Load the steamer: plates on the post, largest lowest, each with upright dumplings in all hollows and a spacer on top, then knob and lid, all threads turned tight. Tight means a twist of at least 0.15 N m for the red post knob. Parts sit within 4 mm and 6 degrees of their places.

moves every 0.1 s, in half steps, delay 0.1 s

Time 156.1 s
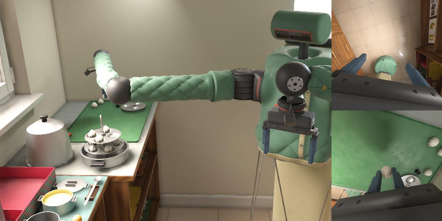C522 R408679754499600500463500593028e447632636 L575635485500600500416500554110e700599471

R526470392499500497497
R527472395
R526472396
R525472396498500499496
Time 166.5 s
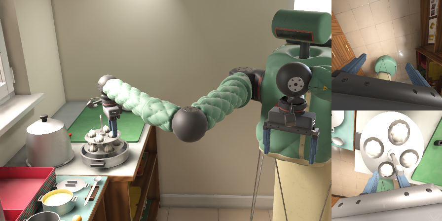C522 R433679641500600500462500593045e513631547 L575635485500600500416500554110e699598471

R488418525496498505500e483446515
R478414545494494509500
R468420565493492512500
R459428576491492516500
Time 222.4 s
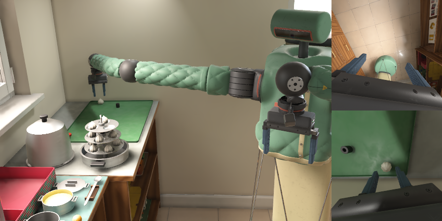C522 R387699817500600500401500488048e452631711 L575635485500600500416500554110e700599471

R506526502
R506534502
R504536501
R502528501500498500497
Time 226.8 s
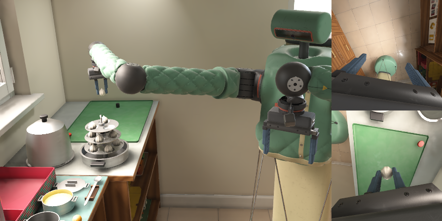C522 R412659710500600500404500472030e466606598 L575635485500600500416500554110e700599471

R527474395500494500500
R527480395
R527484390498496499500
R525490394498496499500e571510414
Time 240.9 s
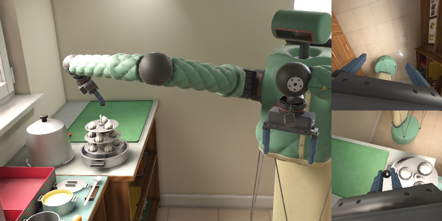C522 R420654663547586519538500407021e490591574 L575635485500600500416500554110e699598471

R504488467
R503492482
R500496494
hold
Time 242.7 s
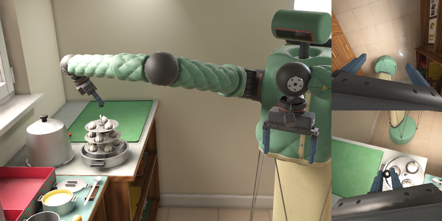C522 R420653657547586519538500407021e493592571 L575635485500600500416500554110e700598471

R506500457
R509500445
R509502445e526512472
R507502455
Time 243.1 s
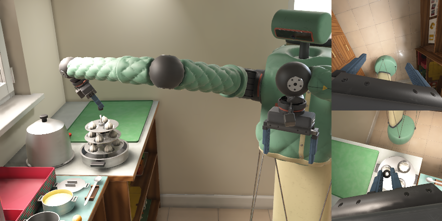C522 R421654647547586519538500407021e498593566 L575635485500600500416500554110e699598471

R505500472
R504500484
R502504494
R501508498
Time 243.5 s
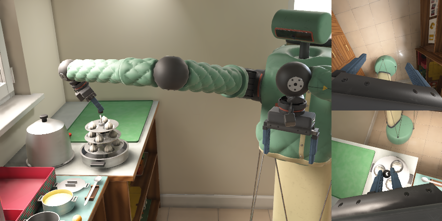C522 R422655643547586519538500407021e500594564 L575635485500600500416500554110e699598471

R502512501
R501514503
R501518503
R501522503
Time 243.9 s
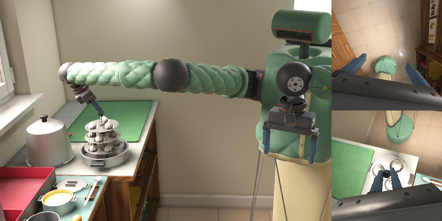C522 R422659642547586519538500407021e500596564 L575635485500600500416500554110e700598471

R504528501
R504530501e496522494
R502524501
R502516501499500502515
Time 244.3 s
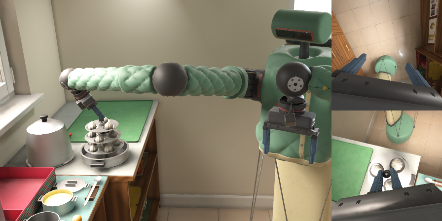C522 R422665642547586519538500407021e499598563 L575635485500600500416500554110e700598471

hold
R502500501
hold
hold
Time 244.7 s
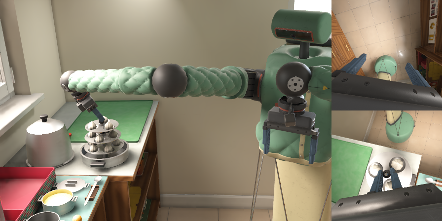C522 R422666642546587519538500407023e499599563 L575635485500600500416500554110e700598471

hold
hold
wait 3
R496488499
R489476496
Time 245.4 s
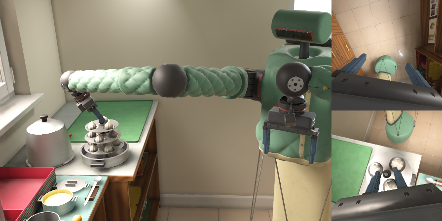C522 R422666642546587519538500407036e499599563 L575635485500600500416500554110e700598471

R477460493
R468452494
R462460502
R462476513500500500514e470498527
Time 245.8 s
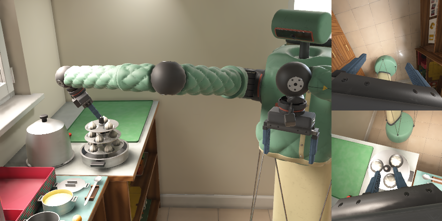C522 R416659641546587519538500407036e496596566 L575635485500600500416500554110e700598471

R468496522498500506500
R470508527496500511500
R464526542494500515500
R455540558494500515500
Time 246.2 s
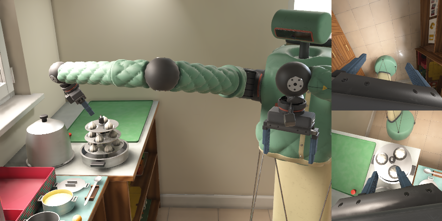C522 R407660647541590517538500407050e490596572 L575635485500600500416500554110e699598471

R448550570493500517500e447520546
R442554576493500519500e444518553
R442554576492500520500e446518554
R442554576492500520500e445524556
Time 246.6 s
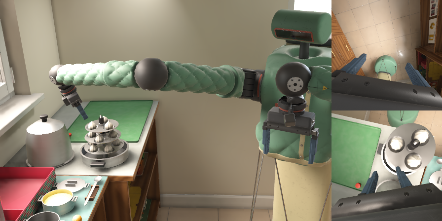C522 R397670660531594513538500407050e479598583 L575635485500600500416500554110e700598471

R442554574493500519500e447526558
R442554574493500519500e448528561
R442554576494500521500e449528564
R442554576494500521500e449528568
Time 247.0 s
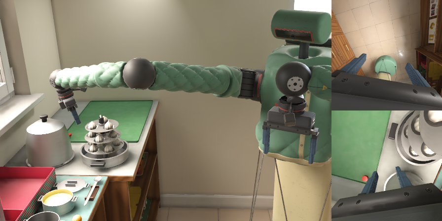C522 R382684678517598506537500407050e468602597 L575635485500600500416500554110e700598471

R445550573493500519500e456526566
R447546569493500519500e459528565
R456538556496498516500e465528555
R464530546497500514500
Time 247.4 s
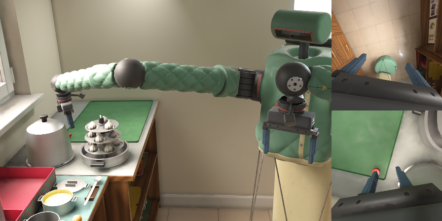C522 R372694690506600502537499407050e459606611 L575635485500600500416500554110e700598471

R475520531496500509500
R486510520498500506500
R494504510499500504500
R499500504
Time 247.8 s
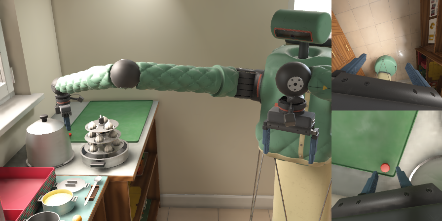C522 R367698696501600500538500407050e456607616 L575635485500600500416500554110e700599471

R501496503
hold
hold
hold
R502504501
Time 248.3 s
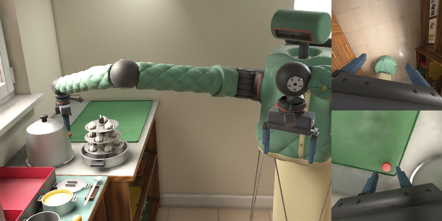C522 R366699697501600500538500407050e456608617 L575635485500600500416500554110e700599471

R502512501
R501526503501500503500
R501536503
R501536503e492528503
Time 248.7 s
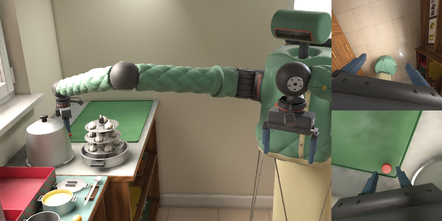C522 R366705697500600500538500407050e456611617 L575635485500600500416500554110e700598471

R502528501
R502518501
R502510501
R502502501
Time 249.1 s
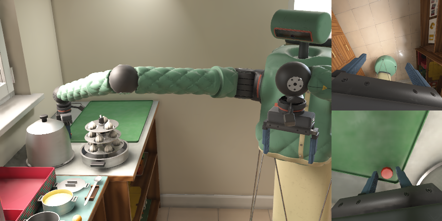C522 R366710697500600500537500407050e455613617 L575635485500600500416500554110e700598471

hold
R504496501500498500460
R504496501500498500460
R502496501500500500460
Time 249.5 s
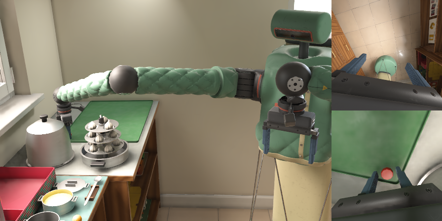C522 R366710697500600500538500408042e455613617 L575635485500600500416500554110e700598471

R503496499500500500460
hold
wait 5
R502486501
R502472501
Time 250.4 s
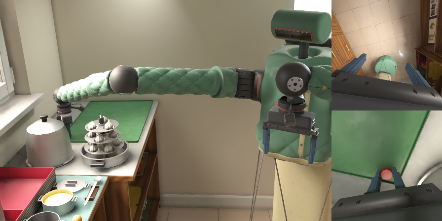C522 R366710697500600500538500408030e455613617 L575635485500600500416500554110e700598471

R502450501
R505432498e509472493
R515414489
R526404478
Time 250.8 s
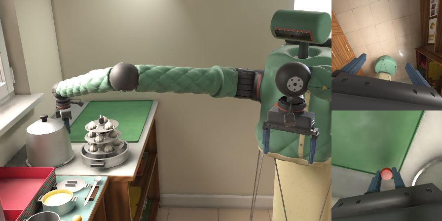C522 R366699697500600500538500408030e457606615 L575635485500600500416500554110e700598471

R539410462
R551422447e544456438
R561430440
R562434441
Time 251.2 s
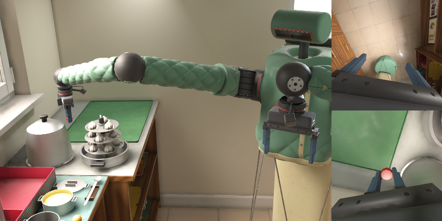C522 R375682688499600500538501408030e467595603 L575635485500600500416500554110e700599471

R563434439
R564436437e560464431
R566436438
R566440436
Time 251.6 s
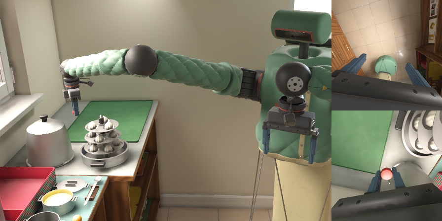C522 R388669675499600500538501408030e480585590 L575635485500600500416500554110e700598471

R567448434
R568454432e572480434
R567462434e572482438
R564468437
